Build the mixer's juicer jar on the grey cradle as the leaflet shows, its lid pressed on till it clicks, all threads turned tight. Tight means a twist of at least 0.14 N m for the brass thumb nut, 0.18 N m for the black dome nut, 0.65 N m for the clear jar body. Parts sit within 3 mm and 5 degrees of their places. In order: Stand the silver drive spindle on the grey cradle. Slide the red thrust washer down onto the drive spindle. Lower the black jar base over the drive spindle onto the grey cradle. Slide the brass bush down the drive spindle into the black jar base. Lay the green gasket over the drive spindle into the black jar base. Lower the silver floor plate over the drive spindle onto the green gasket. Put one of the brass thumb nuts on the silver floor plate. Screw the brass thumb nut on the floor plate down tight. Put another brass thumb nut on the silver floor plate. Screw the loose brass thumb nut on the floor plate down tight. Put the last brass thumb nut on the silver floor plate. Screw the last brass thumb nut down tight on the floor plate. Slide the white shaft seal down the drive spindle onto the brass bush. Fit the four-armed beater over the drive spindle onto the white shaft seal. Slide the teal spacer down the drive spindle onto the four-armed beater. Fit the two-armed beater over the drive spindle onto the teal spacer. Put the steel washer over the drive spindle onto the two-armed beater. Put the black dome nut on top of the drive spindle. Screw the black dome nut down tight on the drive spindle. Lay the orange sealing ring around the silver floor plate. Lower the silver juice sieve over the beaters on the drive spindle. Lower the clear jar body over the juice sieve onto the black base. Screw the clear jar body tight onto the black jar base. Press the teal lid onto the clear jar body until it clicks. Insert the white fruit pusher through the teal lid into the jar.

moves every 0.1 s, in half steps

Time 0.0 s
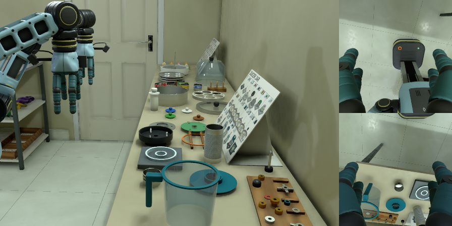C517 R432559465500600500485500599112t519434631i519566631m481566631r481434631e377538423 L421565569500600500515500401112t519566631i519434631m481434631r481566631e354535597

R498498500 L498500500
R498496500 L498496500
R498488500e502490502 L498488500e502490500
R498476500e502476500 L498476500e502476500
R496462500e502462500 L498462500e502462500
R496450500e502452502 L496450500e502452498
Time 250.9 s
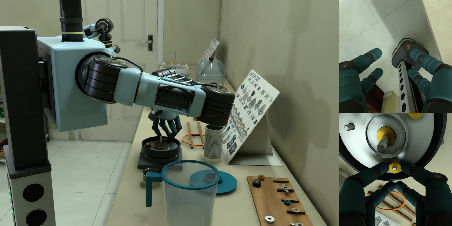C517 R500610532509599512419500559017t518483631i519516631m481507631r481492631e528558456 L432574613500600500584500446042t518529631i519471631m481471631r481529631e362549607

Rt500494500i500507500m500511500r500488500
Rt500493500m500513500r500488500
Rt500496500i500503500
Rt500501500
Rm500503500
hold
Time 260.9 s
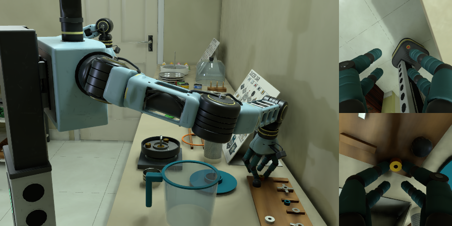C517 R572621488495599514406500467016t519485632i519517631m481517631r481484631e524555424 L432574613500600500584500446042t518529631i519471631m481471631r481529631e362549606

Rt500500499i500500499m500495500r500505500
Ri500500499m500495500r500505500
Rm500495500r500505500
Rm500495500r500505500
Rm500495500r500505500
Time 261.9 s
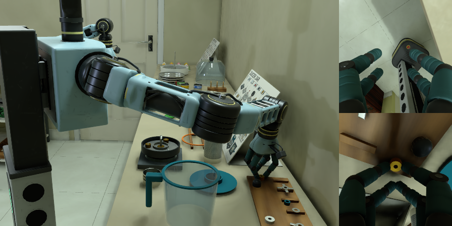C517 R572621488495599514406500467014t519485630i519516630m481506630r481494630e524555424 L432574613500600500584500446042t518529631i519471631m481471631r481529631e362549606

R498492498
R498484498
R498474500
R498470500
R498470500
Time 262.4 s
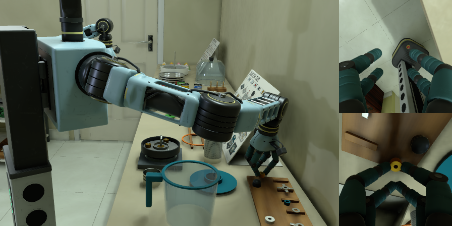C517 R572618488495599514406500467013t519486630i519515630m481506630r481495630e524554424 L432574613500600500584500446042t518529631i519471631m481471631r481529631e362549606

R498474498
R498482498
hold
hold
hold
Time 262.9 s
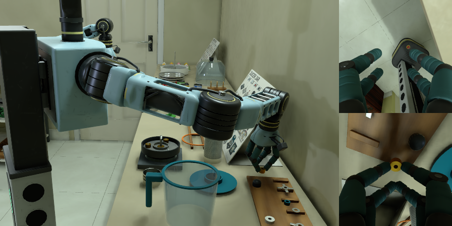C517 R572615488495599514406500467013t519486630i519515630m481506630r481495630e524553423 L432574613500600500584500446042t518529631i519471631m481471631r481529631e362549606

hold
R498480500
R498460500500498500500
R494438501500490498500
R485426503500480500500
R476430507500462500500
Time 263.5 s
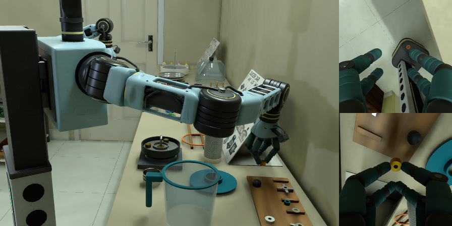C517 R572608488495599514406500465013t519486630i519515630m481506630r481495630e524551423 L433574613500600500584500446042t518529631i519471631m481471631r481529631e362549606

R465444509500446500500
R457466511500428500500
R448482513500416500500
R441492516500406502500
R439496518500400502500
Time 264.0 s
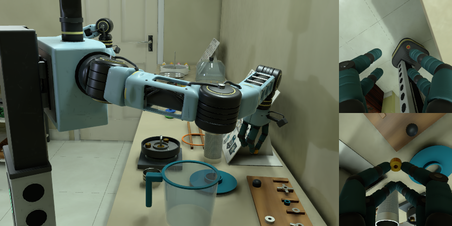C517 R563600491489599510435500424013t519486630i519515630m481506630r481495630e524549423 L432574613500600500584500446042t518529631i519471631m481471631r481529631e362549606

R437498517500398500500
R437500517500398500500
R437500517500398500500
R437500517500398500500
R435498519500398500500e507494516
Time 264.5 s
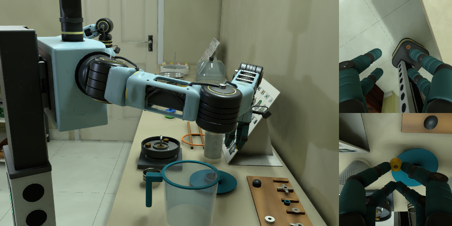C517 R550600494486599500502500400013t519486630i519515630m481506630r481495630e525550425 L432574613500600500584500446042t518529631i519471631m481471631r481529631e362549606

R435498517500398502500
R435498517500398502500
R435500517500398502500
R435500517500398500500
R437500517500398500500
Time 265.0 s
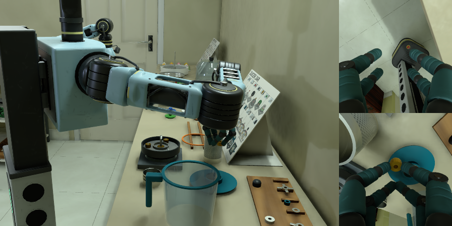C517 R537600498490599490567500426013t519486630i519515630m481506630r481495630e526549428 L432574613500600500584500446042t518529631i519471631m481471631r481529631e362549607

R437498517500398500500
R435498517500398500500
R435498517500398500500
R435500517500398502500
R435500515500398502500
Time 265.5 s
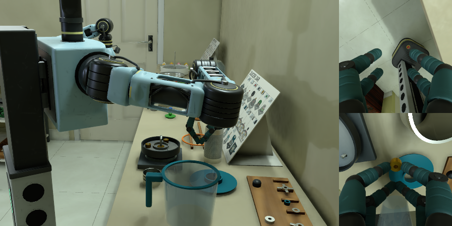C517 R525599502499599486599499489013t519486630i519515630m481506630r481495630e527550433 L432574613500600500584500446042t518529631i519471631m481471631r481529631e362549607

R435500515500398502500
R435500515500398502500
R435500515500400502500
R438500513502402500500e503496523
R442500512502408500500e503494523
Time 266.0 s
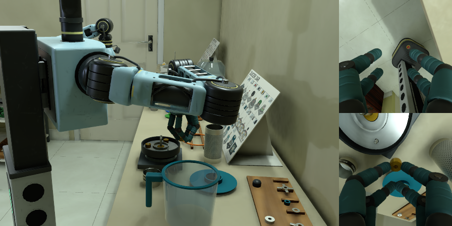C517 R512600505508599489582500557013t519486630i519515630m481506630r481495630e529550438 L432574613500600500584500446042t518529631i519471631m481471631r481529631e362549607

R451500510500420500500e504496521
R459506508500436502500e502500519
R472514506500456502500
R481526502500472502500
R490528500
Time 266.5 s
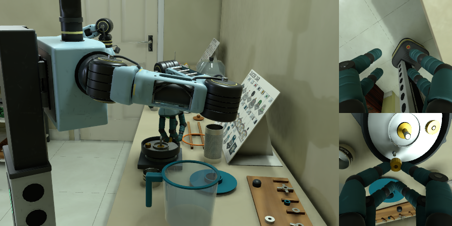C517 R504602507512599493551500586013t519486630i519515630m481506630r481495630e529550442 L432574613500600500584500446042t518529631i519471631m481471631r481529631e362549606

R494524499
R498514498502498500500
hold
hold
R498500498
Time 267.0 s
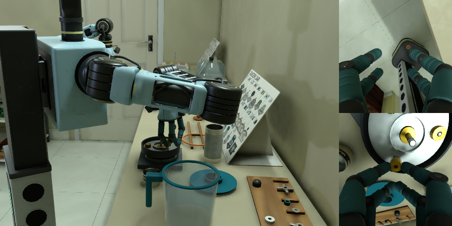C517 R504605508512599494548500588013t519486630i519515630m481506630r481495630e529552441 L432574613500600500584500446042t518529631i519471631m481471631r481529631e362549606

R498500498
hold
hold
hold
R501500496
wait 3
R498502498502500498500
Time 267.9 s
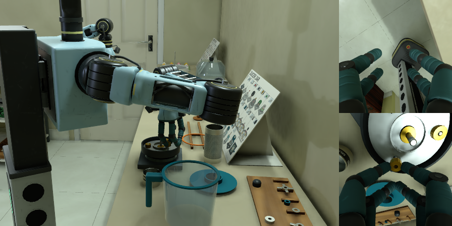C517 R504605507512599494548500588013t519486630i519515630m481506630r481495630e529552441 L432574613500600500584500446042t518529631i519471631m481471631r481529631e362549606

R499506496504500499500
R499510496506500499500
R501512496
R500514498
R498516498
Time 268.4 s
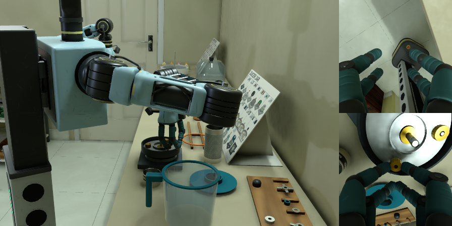C517 R504607507512599497548497588013t519486630i519515630m481506630r481495630e528552439 L432574613500600500584500446042t518529631i519471631m481471631r481529631e362549606

R498516498
R498514498
hold
hold
hold
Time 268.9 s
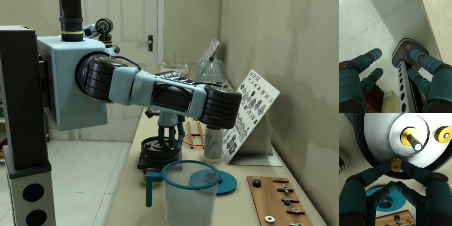C517 R504609507512599497548497588013t519486630i519516630m481506630r481495630e528554439 L432574613500600500584500446042t518529631i519471631m481471631r481529631e362549606

R493500492500548500500
R488500489500596500500
R483500486500634500500
R482502488500640500500t500507498i500488496m500489495r500511495
R485500493500606500500t500502499i500496498m500496498r500504498
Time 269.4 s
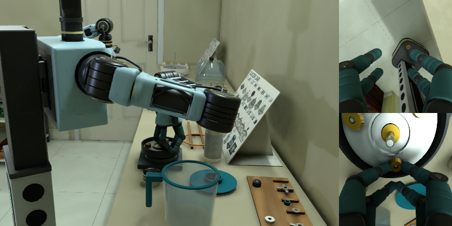C517 R502610505507599490593497537014t518486630i519516630m481506630r481494630e528556441 L432574613500600500584500446042t518529631i519471631m481471631r481529631e362549606

Rt500499500i500501500m500501500r500499500
Rt500497500i500503500m500503500r500497500
Rt500495500i500505500m500505500r500495500
Rt500494500i500506500m500511500r500489500
Rt500496500i500503500r500489500
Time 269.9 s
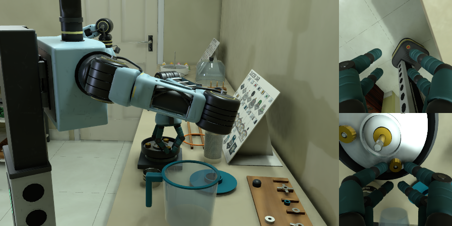C517 R501610505505599488598497520025t518480630i519521630m481513631r481487631e527558441 L432574613500600500584500446042t518529631i519471631m481471631r481529631e362549606

Rt500500501i500499500m500508500
R499498496i500498501
R500484498498500502500
R502472498493494505500t500505500i500496501m500496501r500504501e508476512
R507474504493458503500t500506500i500495500e509470514
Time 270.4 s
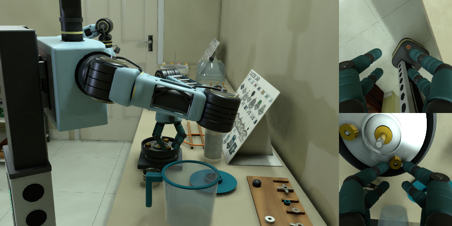C517 R501607505504599487597499522019t518483631i519518631m481517631r481482631e528556442 L432574613500600500584500446042t518529631i519471631m481471631r481529631e362549606

R511484504496414501500t500506500i500494500m500496500r500504500
R515492507498380500500t500506500i500494500m500494500r500506500
R514496509500366500500t500506500i500495500m500494500r500506500
R512498511500362500500t500506500i500494500
R509500514500360500500t500506500i500494500m500494500r500506500
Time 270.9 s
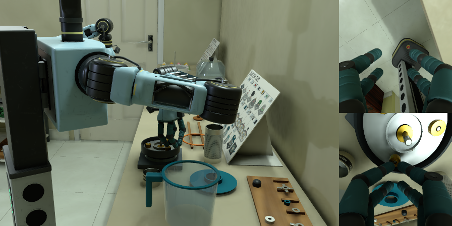C517 R504606508513599493549500587002t518492631i519510631m481510631r481490631e529552442 L432574613500600500584500446042t518529631i519471631m481471631r481529631e362549607

R505500515500358500500t500505500i500494500m500494500r500506500
R503500517500366500500t500501500i500497500m500497500r500504500
R499506512500402500500t500505498i500493497m500494497r500506497
R499512504500452500500i500493497m500494497r500506497
R499512494500526500500i500493497
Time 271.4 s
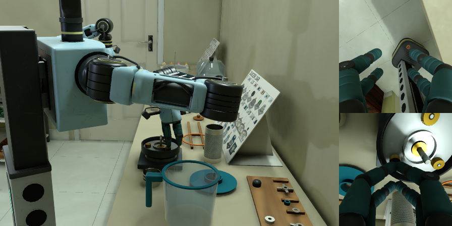C517 R505606511515599503482500598000t518495631i519507631m481506631r481494631e529550440 L432574613500600500584500446042t518529631i519471631m481471631r481529631e362549607

R499510485500588500500t500506498i500491497m500492497r500508497
R496508481500630500500t500510495i500485493m500486493r500513493
R492508478500648500500t501512494i500482491m500483491r500516491
R490508479498654498500
R486508481498656498500m500484492r500516492
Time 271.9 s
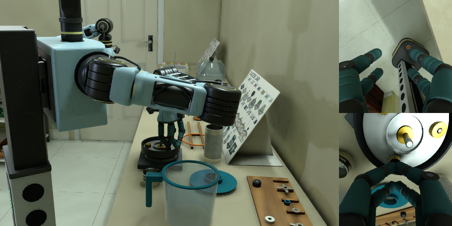C517 R503607507511599491565500576000t518496631i519506631m481505631r481495630e529553442 L432574613500600500584500446042t518529631i519471631m481471631r481529631e362549607

R483508484498656500500
R480508488498656500500
R479508491498656500500e497516497
R478508495498656500500
R477508501498658500500t500507497i500490496m500491496r500509496
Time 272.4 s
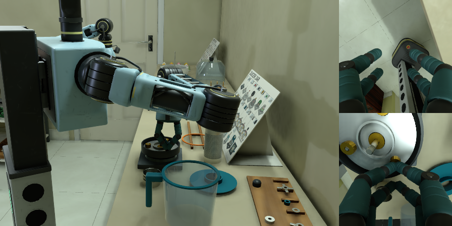C517 R499607506497599487598500480000t518496631i519506631m481505631r481494631e528556442 L432574613500600500584500446042t518529631i519471631m481471631r481529631e362549607

R478508506498658502500t500506498i500491497m500492497r500508497
R481508510498656502500
R485506511498648502500i500491496m500492496
R490500508498608502500
R493494503500556502500t501507497i500490495m500490495r500510495
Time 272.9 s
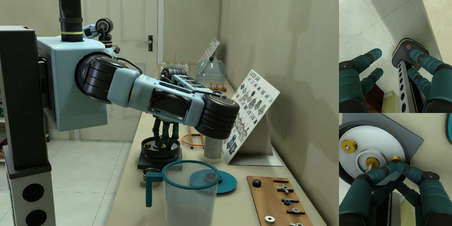C517 R496607508487599494540500409000t518495631i519507631m481506631r481494631e527559439 L432574613500600500584500446042t518529631i519471631m481471631r481529631e362549607

R499494494500480502500i500488495m500489495r500511495
R505494487500416502500t500509496i500487494m500488494r500512494
R512496484498374500500t500509495i500485493m500487493r500513493
R514498484500356500500t500510495i500484493m500486493r500514493
R517500487500348500500t500511495i500483492m500484492r500515492
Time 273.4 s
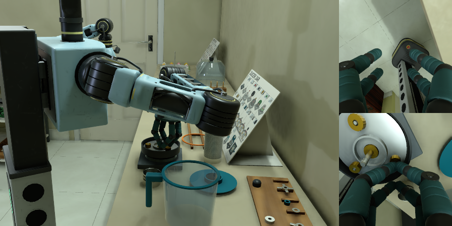C517 R498606506493599488587500451000t518496631i519507631m481505631r481494631e527558441 L432574613500600500584500446042t518529631i519471631m481471631r481529631e362549607

R518498492500346500500t500511495i500483491r500516492
R519500496498346500500
R520498500498346500500
R520500504498346500500t500504498i500492496m500494497r500506497
R517498508500346500500t500502498i500496497m500497498r500503498
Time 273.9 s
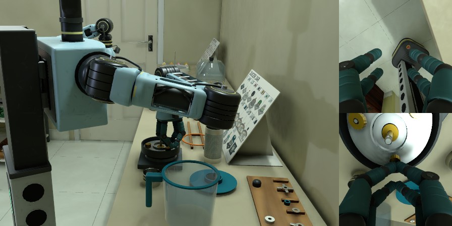C517 R502606506508599487584500553000t518495631i519507631m481506631r481494631e528555443 L432574613500600500584500446042t518529631i519471631m481471631r481529631e362549607

R514500511500346500500r500503498
R511500515500346500500i500496498
R506500518500346500500t500502499
R503500517500354500500m500497498
R501506513500394500500r500503498
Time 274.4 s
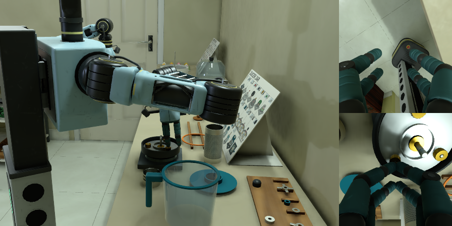C517 R504606510515599501495500600000t518495631i519507631m481507630r481494631e529551441 L432574613500600500584500446042t518529631i519471631m481471631r481529631e362549607

R499512504500448500500
R499512494500524500500
R499508485500588500500
R496508479500630500500t500506497i500490495m500491496r500509496
R492508478500648500500t501510495i500485492m500485493r500515493e499518516
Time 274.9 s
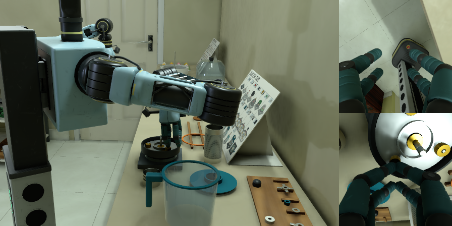C517 R504607509514599497518500598000t518495630i519507630m481506630r481494630e529552441 L432574613500600500584500446042t518529631i519471631m481471631r481529631e362549607

R490506479500654498500t501511495i500484492m500485493r500515493e499516514
R486506481498656498500m500485493r500515493
R483506484498656498500
R480506488498656500500i500484493
R479506493500656500500
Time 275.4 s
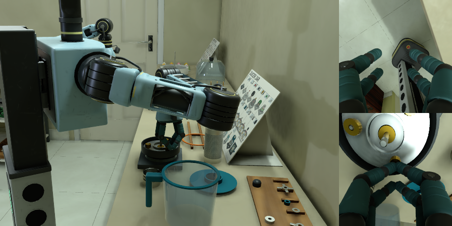C517 R501607506503599486598500522000t518495630i519506630m481505630r481494630e528556442 L432574613500600500584500446042t518529631i519471631m481471631r481529631e362549607

R478506497498656500500t500511496m500484493r500516493
R479506502498656500500
R480506506498658502500t500507498i500490496m500491496r500509496
R484508509498658502500i500491497m500492496r500508496
R485508511500650502500t501506498
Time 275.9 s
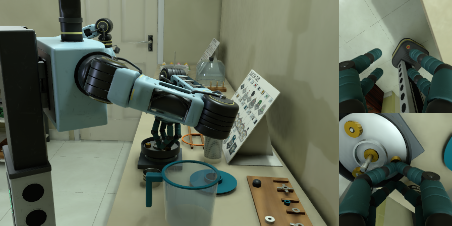C517 R497607507489599491566500425000t518496631i519506631m481506631r481494631e527560440 L432574613500600500584499446042t518529631i519471631m481471631r481529631e362549607

R490508508498608502500t501507497i500489495m500490495r500510495
R493508503498562502500t501508497i500488495m500489495r500512495
Rt500509496i500486494m500487494r500513494
R497508497500510502500t500507497i500490496m500491496r500509496
Rt500506497m500492496r500508496
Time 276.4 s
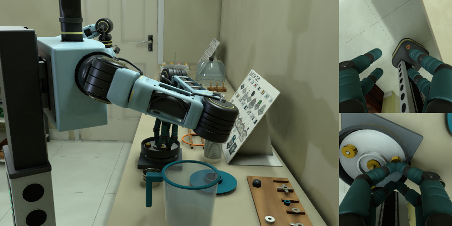C517 R496607509487599495534500406000t518496631i519507631m481506631r481494631e526561439 L432574613500600500584500446042t518529631i519471631m481471631r481529631e362549607

Rm500491496r500509496
Rt500507497i500489495m500490495r500510495
R497504495t500508497i500487495m500488495r500512495
R497496495t500509496i500486494m500487494r500513494
R500492492498476502500t500510496i500485493m500486493r500514493
R503492486498430502500t500511495i500484492m500485492r500515492
R508494483500386500500i500483491m500484491r500516491
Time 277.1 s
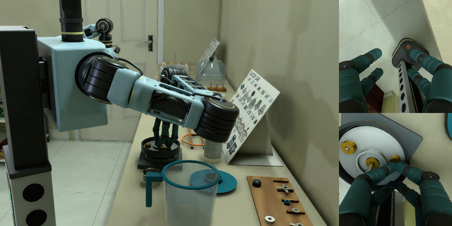C517 R496606508487599494540500408000t518496631i519507631m481506631r481494631e526561439 L432574613500600500584500446042t518529631i519471631m481471631r481529631e362549607

R512498484500360500500
R515500487500350500500m500484492r500516492e510466519
R519500490498348500500e513456517
R520500494498348500500e511458515
R521498498498346500500
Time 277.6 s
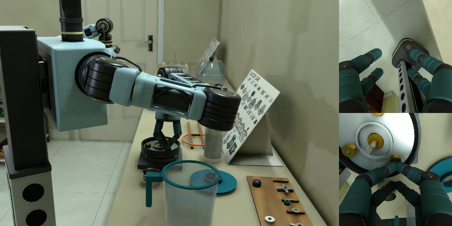C517 R500606505499599485600500492000t518496631i519506631m481505631r481495631e528555442 L432574613500600500584500446042t518529631i519471631m481471631r481529631e362549607

R520498502500346500500t501505498i500491497m500493497r500507497
R519498506500346500500t500503499i500495498m500496498r500503498
R516500510500346500500t500502499i500495498m500497498
R514500513500346500500i500495497
R509500516498346500500
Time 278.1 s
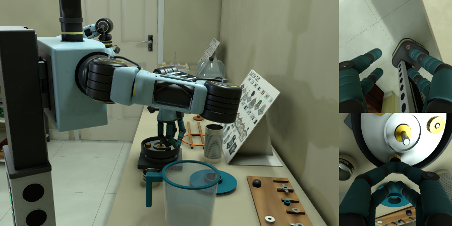C517 R504606507512599492554500584000t518495631i519507631m481506631r481493631e529551442 L432574613500600500584500446042t518529631i519471631m481471631r481529631e362549607

R504498519500346500500t500503498
R501502516500372500500
R500510508500418498500t500502498i500495498
R498512498500488498500i500496498
R499510487500560500500
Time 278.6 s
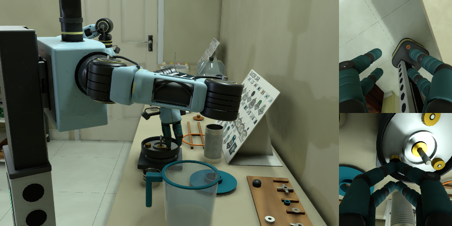C517 R504607511515599503482500598000t518494630i519507631m481506631r481494631e529549440 L432574613500600500584500446042t518529631i519471631m481471631r481529631e362549607

R498508481500614500500t500505498i500493497m500494497r500506497
R494506478500644500500t501509497i500487495m500488494r500512494
R490506478500658500500t501511495i500484492m500484492r500516492
R488506479500662500500
R483506482498662500500
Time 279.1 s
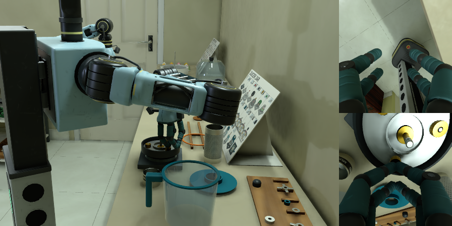C517 R503607507511599491567500574000t518495630i519506630m481505630r481495630e529553442 L432574613500600500584500446042t518529631i519471631m481471631r481529631e362549607

R481506486498662500500e497518503
R479506491498662500500i500484493
R478506495498662500500t500511496
R478506499498662500500
R479506504498662502500
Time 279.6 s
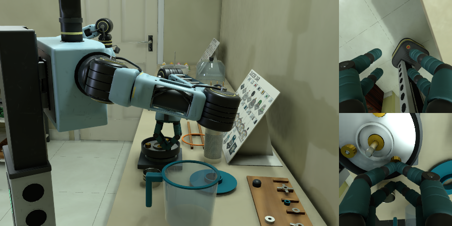C517 R499607506496599487596500473000t518496631i519506630m481505630r481495630e528556442 L432574613500600500584500446042t518529631i519471631m481471631r481529631e362549607

R483504504498636502500i500483492
R489496502498590502500
R497492495498518502500
R506494491498444500500
R513494488500388500500
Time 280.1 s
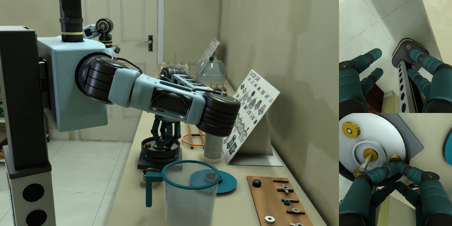C517 R497606506490599489573500432000t518496631i519507631m481505630r481495630e527558440 L433574613500600500584500446042t518529631i519471631m481471631r481529631e362549607

R517498489500358500500
R518498494500346500500
R521498498498342500500
R520500502498340500500
R519500506500340500500
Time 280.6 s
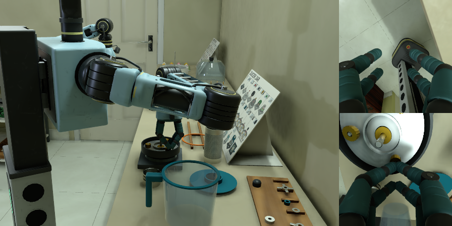C517 R501606505503599486598500518000t518496631i519507631m481505630r481495630e528555443 L432574613500600500584500446042t518529631i519471631m481471631r481529631e362549607

R516500510500340500500t500505498i500492497m500493498r500507498e503476497
R514498513500340500500t500502499i500495498m500496499r500503499e504470489
R511498515500340500500m500497498e501476486
R506498518500340500500i500495497m500496498e499482484
R503502517500368498500r500504498e499490485
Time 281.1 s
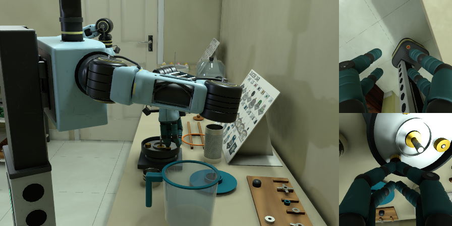C517 R504606509514599498515500599000t518495631i519507631m481506631r481494631e529550441 L432574613500600500584500446042t518529631i519471631m481471631r481529631e362549606

R500510510500414498500m500496498e500494490
R498514500500486500500
R498510489500560500500t500502498i500495498
R498508481500616500500t500504498i500493497m500493497r500506497
R494508478500646500500t501508496i500487494m500487494r500512494
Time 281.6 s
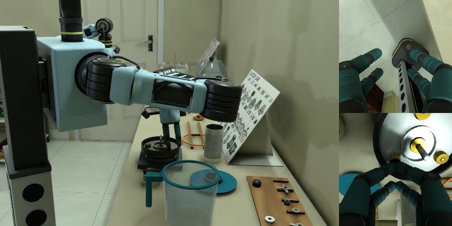C517 R504607509515599499509500600000t518495630i519507630m481506631r481494631e529550441 L432574613500600500584500446042t518529631i519471631m481471631r481529631e362549607

R490508478500656500500t501511495i500484492m500484492r500516492
R486506481500660500500
R483506482500662498500i500484492
R481506486498662498500
R477506491498662500500t501510496i500485493m500486493r500514493
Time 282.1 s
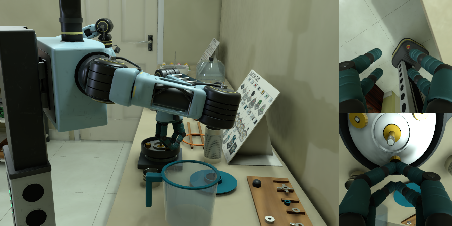C517 R502607506506599487592500538000t518496630i519506630m481505630r481495630e528555442 L432574613500600500584500446042t518529631i519471631m481471631r481529631e362549607

R477506495498662500500t500506498i500491497m500492497r500508497
R477506501498664500500i500490496m500491496r500509496
R480506506498664502500t500507498i500488496m500490496r500510496
R485506505498636502500t501508497i500487495m500488495r500512495
R489506502498588502500t501509496i500486494m500487494r500513494
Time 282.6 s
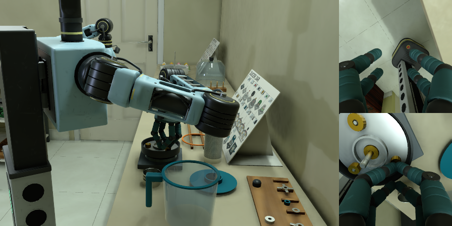C517 R497607507491599489577500436000t518496631i519507631m481506631r481494631e527559440 L432574613500600500584500446042t518529631i519471631m481471631r481529631e362549607

Ri500485493m500486493r500514493
Rt500510495i500483492m500485492r500515492
Rt500511495m500484492r500516492
hold
hold
R499500496500502502500
